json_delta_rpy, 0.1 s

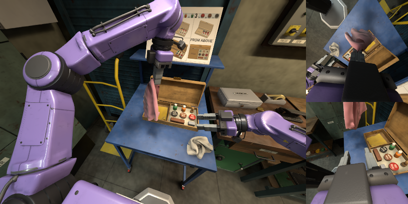R 448 -108 1029, 6 92 -39, 100 -7 0, 47. L 485 107 1182, -8 9 -99, 82 57 -1, 2. Base. Camera 129 22 1412, 69 20 -69, 27 -96 0

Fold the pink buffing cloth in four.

{"left": {"position": {"x": -1.0, "y": 1.4, "z": -0.2}, "rotation": {"roll": 1.4, "pitch": 0.6, "yaw": -1.1}, "grip": 0.03}}
